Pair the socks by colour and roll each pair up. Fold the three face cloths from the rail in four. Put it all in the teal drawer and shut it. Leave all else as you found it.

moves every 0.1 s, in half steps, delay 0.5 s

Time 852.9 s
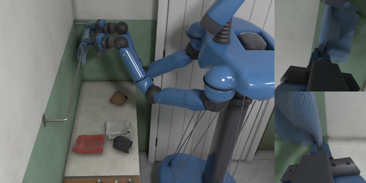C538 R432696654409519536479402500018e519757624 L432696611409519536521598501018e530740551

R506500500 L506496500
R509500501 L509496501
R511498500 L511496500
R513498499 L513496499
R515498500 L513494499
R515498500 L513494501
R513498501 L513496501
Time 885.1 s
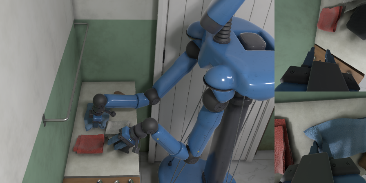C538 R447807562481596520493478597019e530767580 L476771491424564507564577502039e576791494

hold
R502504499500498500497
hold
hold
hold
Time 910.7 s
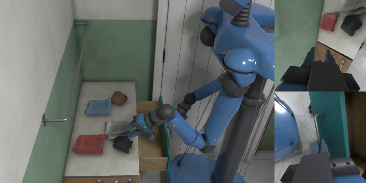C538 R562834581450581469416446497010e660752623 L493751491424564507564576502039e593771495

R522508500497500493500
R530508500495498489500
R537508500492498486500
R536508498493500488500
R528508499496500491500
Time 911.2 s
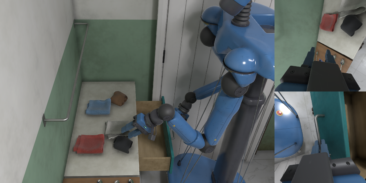C538 R565834581454582467413450497010e662751619 L493751491424564507564577502039e593771495

hold
hold
R511506500498500494510
R508504499498500494514
R506502500
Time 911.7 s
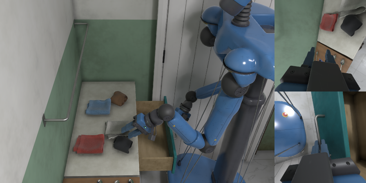C538 R569834581458583464411454497010e665750613 L493751491424564507564577502039e593771495

R505500502498502494516
R507490506498502494500
R508478510499500492500
R511472511500500489500
R511466511500500489500
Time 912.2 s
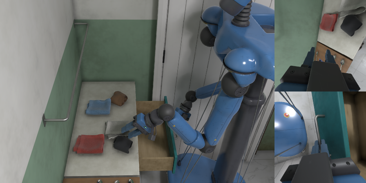C538 R570834581460584463410456497010e665750611 L493751491424564507564577502039e593771495

R506460508500502489500
R498456505500506489504
R492450501500510489500
R487446499500512489506
R484446498500514489500
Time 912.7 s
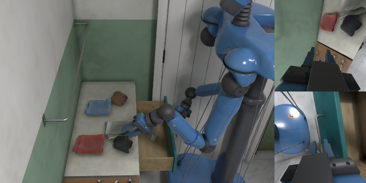C538 R572829584465586463407462498026e666749601 L493751491424564507564577502039e593771495

R481450497498518490508
R475454497496520491500
R468458496497522493500
R458464493495526493500
R449468493493528494505
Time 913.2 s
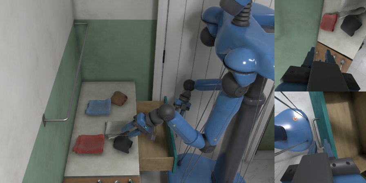C538 R570815584472589465404472506030e666749603 L493750492424564507564577502039e593771495

R440468490492530497500
R432470487492532497503
R427474487492534497500
R426476487492536497500
R425478486491536495500
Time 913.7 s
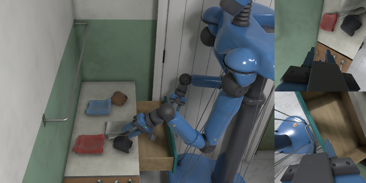C538 R562804583471590468406480528039e659755609 L493751492424564507564577502039e593771495

R424480484491534495504
R424484484493534494500
R426488483492532492500
R426490483492532490500
R425490481494532490500
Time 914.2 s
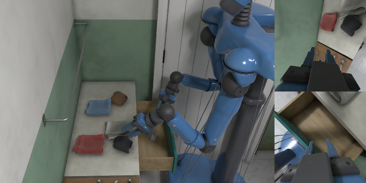C538 R542796580465589472419486557042e641765611 L493751492424564507564577502039e593771495

R423490480494532490500
R420492479493532488503
R420494479493534488500
R422494478495532487500
R424494477495530489500
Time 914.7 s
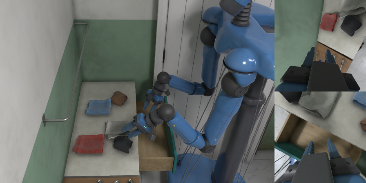C538 R522793575463590477440496580046e617771607 L493751492424564507564577502039e593771495

R428494478495530489504
R433494480494528490500
R439494482494524492500
R448496485497520493500
R460496488498516494500
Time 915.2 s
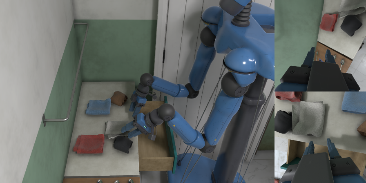C538 R500791569468593482468507594049e591771600 L493751492424564507564577502039e593771495

R478496494
R493498499498504501500
hold
R502500499500500500500
hold
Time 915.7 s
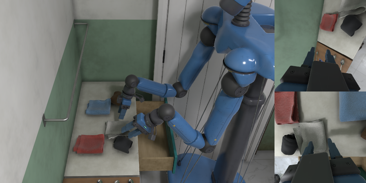C538 R483790564473595486491513599050e571764594 L493751492424564507564577502039e593771495

R500510500498500496500
R500520500497500493500
R498528501497500488500
R498532501497500486500
R498536501494500485500
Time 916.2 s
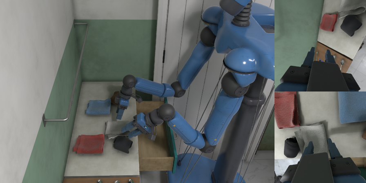C538 R481790564473595486494513599050e568763593 L493751492424564507564577502039e593771495

R498538501494500485500
R498536501495500487500
R498532501495500487500
R500526500495498489500
R500520500497498493496
